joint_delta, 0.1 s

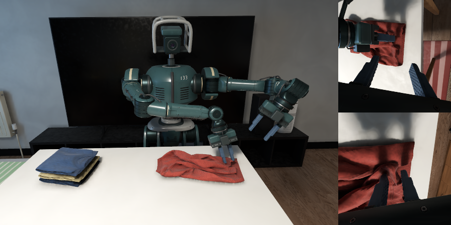R joints 84 -15 -95 72 -108 68 89, 426 227 884, 23 28 -93, -6 96 28, 24. L joints 92 67 -81 85 -60 95 3, 456 330 1021, -9 -50 -86, 32 81 -50, 58. Torso joints 362. Base. Camera 1196 -48 1373, -94 3 -33, 3 100 -1

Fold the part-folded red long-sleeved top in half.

R509502507507506508502500 B500500500
